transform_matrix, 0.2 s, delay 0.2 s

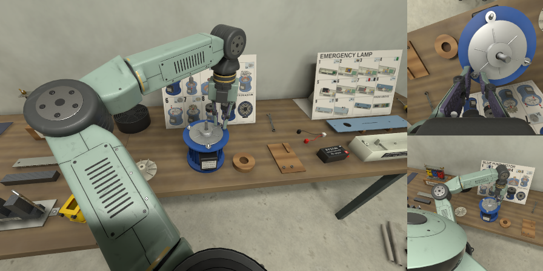R 700 64 150, 0 0 -100, -4 100 0, 18. Base. Camera 237 18 513, 71 16 -68, 22 -98 0
matrix: -0.999 -0.044 -0.002 0.700 -0.044 0.999 -0.003 0.064 0.002 -0.003 -1.000 0.150; gripper: 0.018
base: 0.000 0.000 0.000

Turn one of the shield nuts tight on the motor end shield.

matrix: -0.504 -0.864 0.001 0.699 -0.864 0.504 -0.004 0.064 0.003 -0.002 -1.000 0.151
